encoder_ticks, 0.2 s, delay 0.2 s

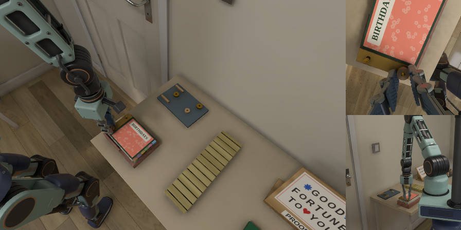R joints 49 38 0 127 1 15 -152, 274 -276 89, 0 2 -100, -98 -21 0, 20. Torso joints 423. Base. Camera 56 -579 676, 49 17 -86, 35 -94 2
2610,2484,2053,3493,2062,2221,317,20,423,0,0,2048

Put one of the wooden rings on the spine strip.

2611,2492,2054,3492,2061,2215,317,37,423,0,0,2048
